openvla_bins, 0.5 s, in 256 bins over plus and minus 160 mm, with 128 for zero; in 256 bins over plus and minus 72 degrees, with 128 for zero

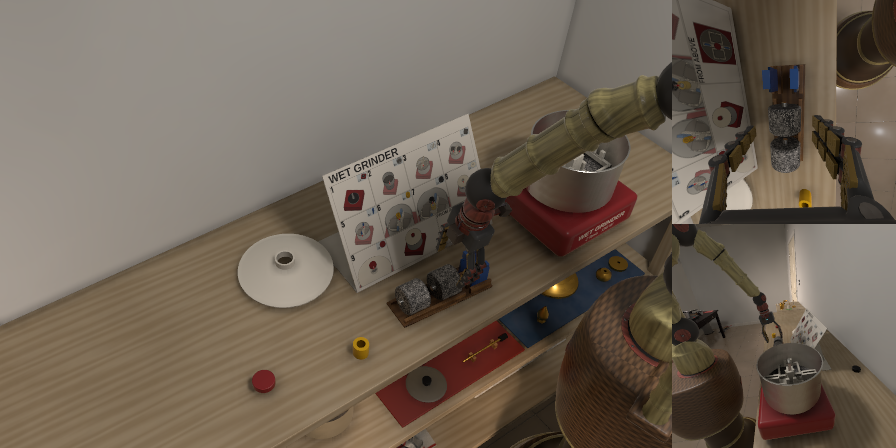R 265 87 1617, -9 55 83, 49 75 -45, 90. Base. Camera 1360, -1 -69 -73

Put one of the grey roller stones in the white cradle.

124 147 155 125 130 129 173 128 128 128
